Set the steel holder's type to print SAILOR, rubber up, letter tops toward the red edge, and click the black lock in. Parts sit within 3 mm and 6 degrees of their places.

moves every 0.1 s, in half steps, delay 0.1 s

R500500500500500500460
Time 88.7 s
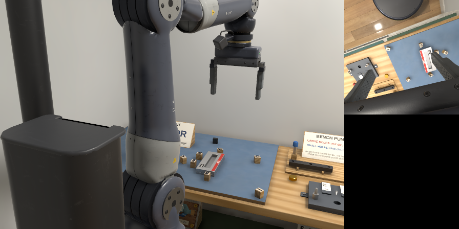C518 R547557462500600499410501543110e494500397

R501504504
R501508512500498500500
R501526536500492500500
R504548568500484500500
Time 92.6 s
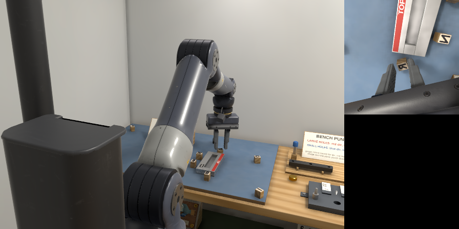C518 R551627531500600500400500493026e521533461

R499510498
R499502498
hold
hold
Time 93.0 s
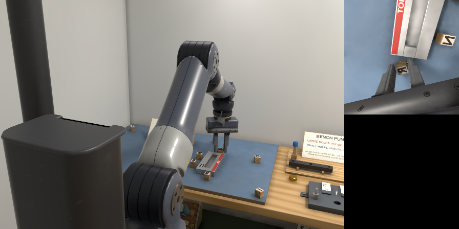C518 R551629531500600500400500493026e521533462

R500498497501500502474
hold
hold
hold
hold
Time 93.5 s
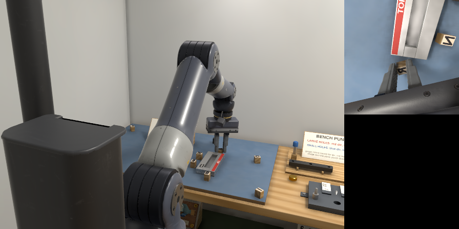C518 R551629531499600500400499493019e521533462

hold
R502488499
R500474497499502498500
R494456487500510497500
R486446476499524496500
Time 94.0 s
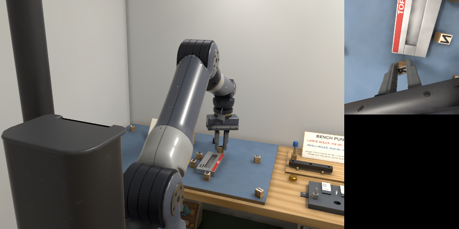C518 R550624530501600500400501496019e520531459

R476456456497544492500
R467478443498558490500
R471492452499548491500
R484496470498530494500
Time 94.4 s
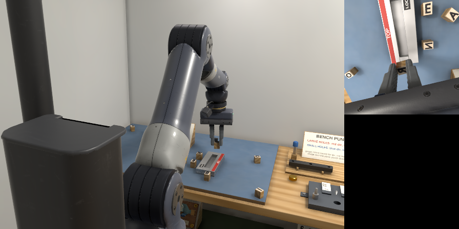C518 R544618521507600498405507531019e514521452

R494500485499514498500
hold
hold
R499498498500500500500
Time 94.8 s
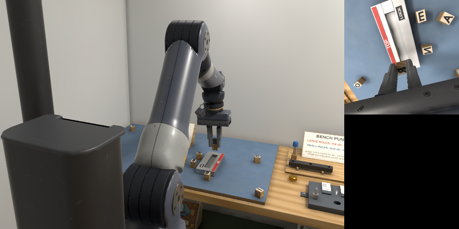C518 R544618519508600497407508537019e514521451

hold
R499500498501500502500
R500504500507502517500
R498510501513502530500
R500516500512500524500
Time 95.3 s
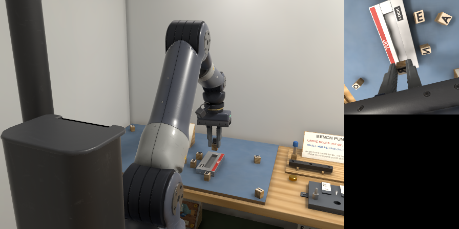C518 R543619519499600500407499538019e516521450

R499520498504500509500
R499520498
R500516497
R502508496
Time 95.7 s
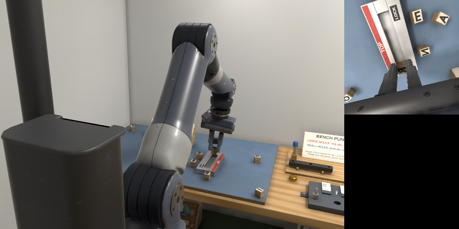C518 R543623519492600503408491538019e518522451

R502502496
R503502498
R503502498
R500504497499500496500
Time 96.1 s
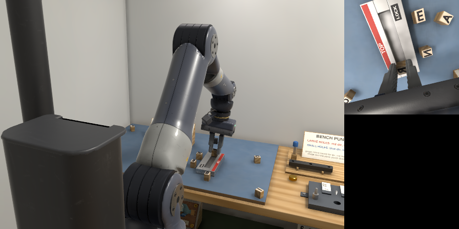C518 R543625519492600503408491538019e519523452

R499506498496500491500
R500508500495500489500
R500506503496500491500
R500504503498500494500
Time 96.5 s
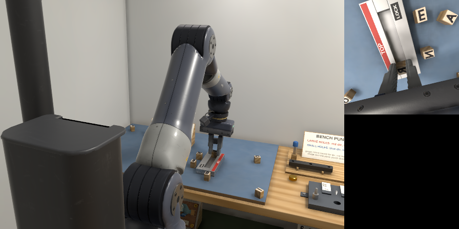C518 R543626519498600501407498538019e517523453

R501502502
R502502499
hold
R500500500
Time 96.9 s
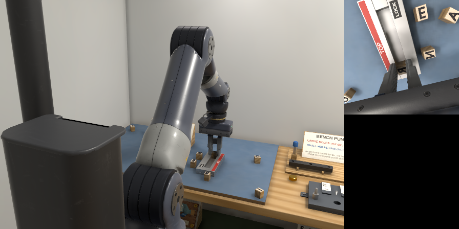C518 R544627520500600500407500538019e517524454

R500500500
hold
hold
R500500500500500500515
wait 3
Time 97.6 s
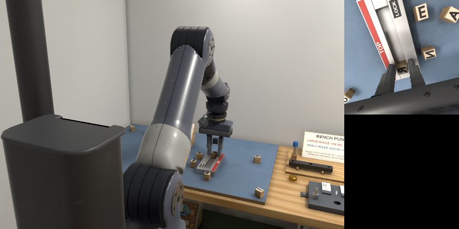C518 R544627520500600500407500538034e517524454

R500494497
R500484497
R506476498502498499500
R517472496502496499500
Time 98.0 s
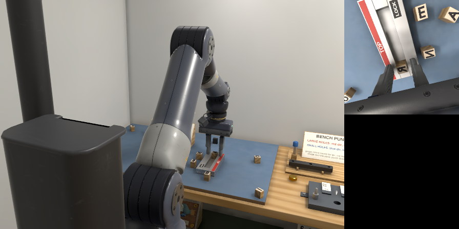C518 R544625520500600500407500537034e517523453

R541476493500488500500
R572488488500478500500
R596498487500470500500
R612500485500466500500
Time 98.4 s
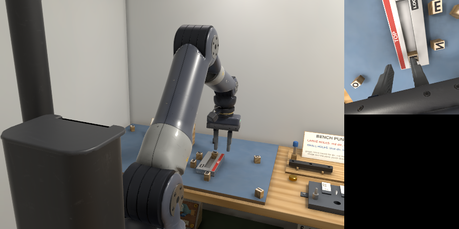C518 R555622519500600500403500526034e523525452

R610500486500466500500
R600498486500470500500
R575498489502478499500
R543500492500486497500
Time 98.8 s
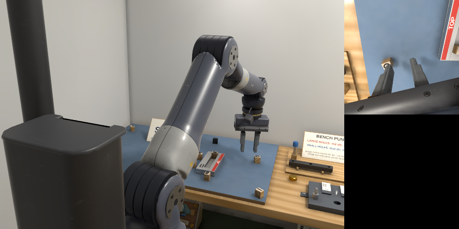C518 R578622516499600500400499502034e534531452

R518500495
R506498498500498500500
hold
hold
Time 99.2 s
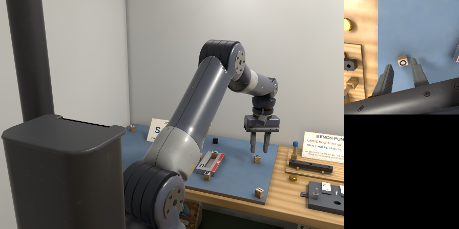C518 R582622515500600500400500498034e535532453

hold
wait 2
R497498500
hold
hold
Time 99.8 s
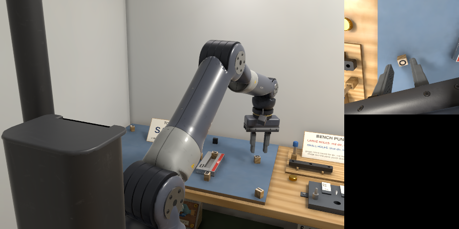C518 R582622516500600500400500498034e535532453

hold
R499500496
R499504496
R498514497
R498522497500502500500
R498526497
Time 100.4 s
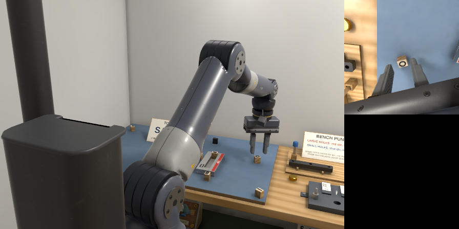C518 R581624515500600500400500498034e536533453

R499524496
R500516497
R499506498
R499502498
